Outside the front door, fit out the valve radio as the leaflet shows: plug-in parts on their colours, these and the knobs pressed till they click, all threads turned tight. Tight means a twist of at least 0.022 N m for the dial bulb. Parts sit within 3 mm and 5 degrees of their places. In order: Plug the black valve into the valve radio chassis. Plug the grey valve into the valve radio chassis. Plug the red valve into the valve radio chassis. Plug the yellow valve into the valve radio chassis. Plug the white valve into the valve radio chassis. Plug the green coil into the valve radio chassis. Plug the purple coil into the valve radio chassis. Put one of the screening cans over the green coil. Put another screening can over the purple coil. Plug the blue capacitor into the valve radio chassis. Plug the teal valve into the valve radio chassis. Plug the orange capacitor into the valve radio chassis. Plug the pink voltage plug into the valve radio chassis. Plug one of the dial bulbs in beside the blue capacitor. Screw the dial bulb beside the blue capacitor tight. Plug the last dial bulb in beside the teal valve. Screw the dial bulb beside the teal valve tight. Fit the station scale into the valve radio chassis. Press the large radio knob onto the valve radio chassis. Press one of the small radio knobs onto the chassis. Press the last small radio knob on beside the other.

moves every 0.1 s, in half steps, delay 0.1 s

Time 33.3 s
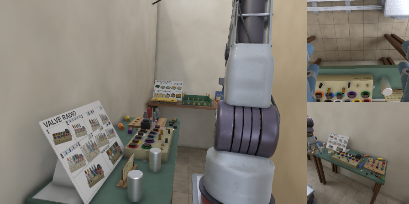C509 R589542471500600500485500401126t518426647i518574647m482574647r482426647e566432392

hold
B500498500
B500494500
B500487500
B500479500
B500472500
B500466500
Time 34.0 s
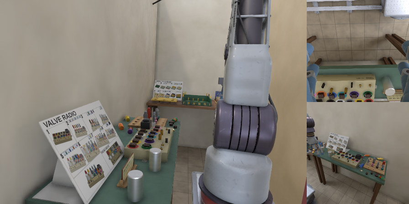C509 R590542477500600500485500401126t518426647i518574647m482574647r482426647e567432400

B500460500
B500454500
B500448500
B500444500
B500439501
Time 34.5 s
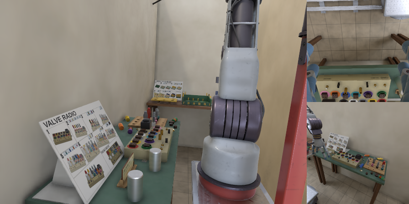C509 R594542500500600500485500401126t518426647i518574647m482574647r482426647e571432424

B500435501
B500431500
B500428500
B500426500
B500424500
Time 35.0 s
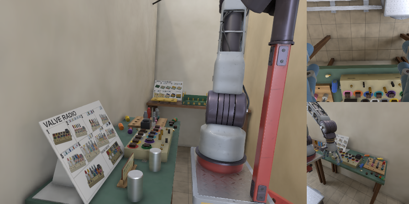C509 R599542534500600500485500401126t518426647i518574647m482574647r482426647e577432459

B500423500
B500422500
B500423501
B500424500
B499425500
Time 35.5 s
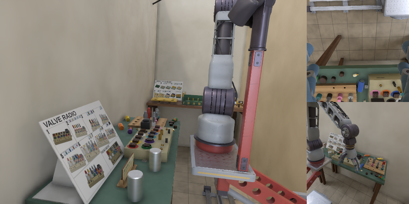C509 R605542573500600500485500401126t518426647i518574647m482574647r482426647e583432498

B499426500
B500429501
B501433501
B500437500
B499440500
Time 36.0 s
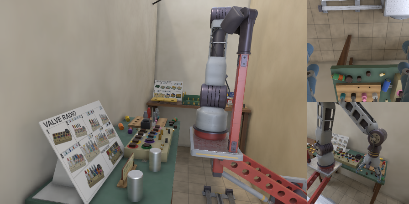C509 R610542609500600500485500401126t518426647i518574647m482574647r482426647e588432533

B499445500
B500450500
B500457500
B500462500
B500469500
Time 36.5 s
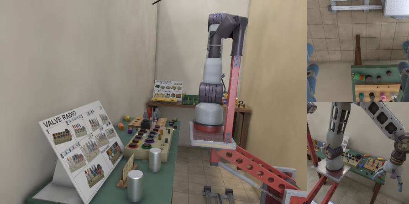C509 R615542635500600500485500401126t518426647i518574647m482574647r482426647e592432558

B500475500
B500482500
B500489500
hold
hold
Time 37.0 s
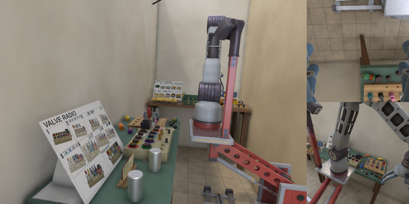C509 R616542645500600500485500401126t518426647i518574647m482574647r482426647e594432566

hold
E510503
E535509
E569518
E601526
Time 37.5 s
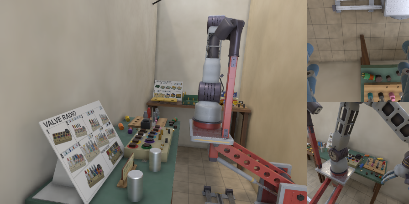C509 R616542644500600500485500401126t518426647i518574647m482574647r482426647e594432566

E621532
E623532
E606528
E573519
hold
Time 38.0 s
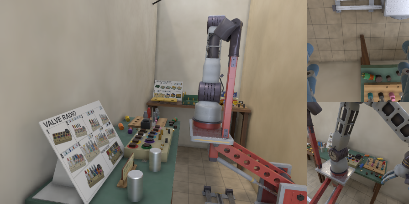C509 R616542644500600500485500401126t518426647i518574647m482574647r482426647e594432566

hold
hold
hold
hold
hold
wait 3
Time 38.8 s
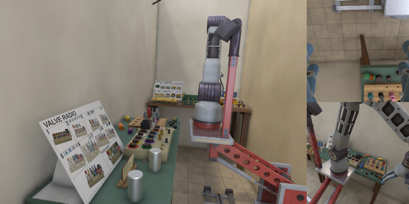C509 R616542644500600500485500401126t518426647i518574647m482574647r482426647e594432566

Re496508497
R500498500e493514494
R500498500e490516493
Re490518493
Re489522492
Re487526491
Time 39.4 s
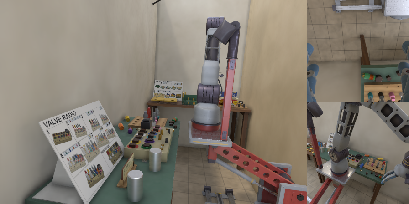C509 R616542644500600500485500401126t518426647i518574647m482574647r482426647e591437564

Re487528491
Re487530491
Re485534492
Re484536490
Re484538490
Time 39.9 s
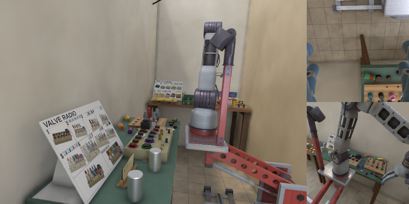C509 R616542644500600500485500401126t518426647i518574647m482574647r482426647e587445562

Re485540492
Re485542492
Re486542493
Re488542493
Re489542494
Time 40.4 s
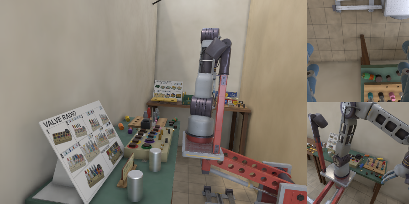C509 R616542644500600500485500401126t518426647i518574647m482574647r482426647e584455559

Re489542494
Re489542496
Re492542497
Re492542497
Re493542499
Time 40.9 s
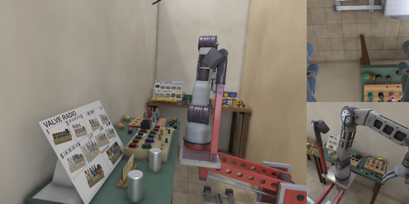C509 R616541644500600500485500401126t518426647i518574647m482574647r482426647e581466558

Re493542499
R501500502e496542500
Re496542500
Re496542502
Re498542501
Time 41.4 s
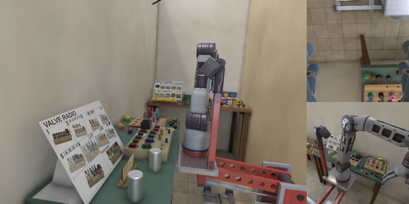C509 R616541644500600500485500401126t518426647i518574647m482574647r482426647e580477558

R500502500e498542501
Re499538503
Re499532503
Re501524502
Re501518502
